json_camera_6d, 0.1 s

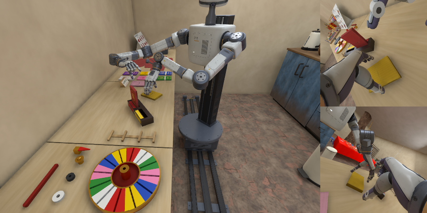R -177 -237 1095, 55 83 8, 59 -32 -74, 71, tips 15 -12 123, 16 105 124, 6 43 78, -10 39 68, -21 38 60. L -68 -122 1075, 4 84 54, 59 -45 66, 96, tips 15 12 123, 21 -102 125, 4 -106 125, -13 -107 121, -28 -104 102. Base. Camera 525, -4 -84 -54
{"right": {"position": [-0.177, -0.237, 1.095], "rotation": [0.593, -0.453, 0.666, 0.591, -0.317, -0.742], "gripper": 0.071, "thumb": [0.015, -0.012, 0.123], "index": [0.016, 0.105, 0.124], "middle": [0.006, 0.043, 0.078], "ring": [-0.010, 0.039, 0.068], "little": [-0.021, 0.038, 0.060]}, "left": {"position": [-0.068, -0.122, 1.075], "rotation": [-0.803, -0.293, 0.519, 0.594, -0.453, 0.665], "gripper": 0.096, "thumb": [0.015, 0.012, 0.123], "index": [0.021, -0.102, 0.125], "middle": [0.004, -0.106, 0.125], "ring": [-0.013, -0.107, 0.121], "little": [-0.028, -0.104, 0.102]}, "base": [0.000, 0.000, 0.000]}

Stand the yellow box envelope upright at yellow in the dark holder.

{"right": {"position": [-0.177, -0.237, 1.095], "rotation": [0.593, -0.453, 0.666, 0.591, -0.317, -0.742], "gripper": 0.088, "thumb": [0.015, -0.012, 0.123], "index": [0.021, 0.105, 0.125], "middle": [0.004, 0.094, 0.125], "ring": [-0.014, 0.076, 0.121], "little": [-0.024, 0.056, 0.103]}, "left": {"position": [-0.068, -0.122, 1.075], "rotation": [-0.804, -0.292, 0.519, 0.594, -0.453, 0.665], "gripper": 0.096, "thumb": [0.015, 0.012, 0.123], "index": [0.021, -0.106, 0.124], "middle": [0.004, -0.106, 0.125], "ring": [-0.013, -0.107, 0.121], "little": [-0.028, -0.105, 0.102]}, "base": [0.000, 0.000, 0.000]}
